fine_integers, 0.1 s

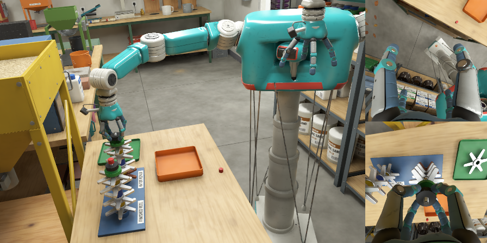R 460 -656 1068, 1 0 -100, -86 51 -1, 35, tips 0 -23 123, 22 0 123, 0 26 123, -26 0 123. L 418 -18 1305, 0 0 -100, 0 -100 0, 126, tips 0 73 123, 73 0 123, 0 -73 123, -73 0 123. Base. Camera 1358 -209 1597, -87 -19 -46, -17 98 -8
45973,-65609,106763,-15472,27255,-36,3484,0,-2273,12294,2197,0,12301,0,2551,12265,-2634,0,12347,41793,-1798,130519,31413,-4,-27,12610,0,7271,12312,7279,0,12309,0,-7278,12309,-7280,0,12308,0,0,0

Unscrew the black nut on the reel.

46077,-65612,106814,-12138,28830,36,4087,0,-2673,12294,2597,0,12301,0,2851,12265,-2933,0,12347,41851,-1805,130499,31413,-5,-48,12610,0,7273,12311,7279,0,12309,0,-7278,12309,-7280,0,12308,15,1,3
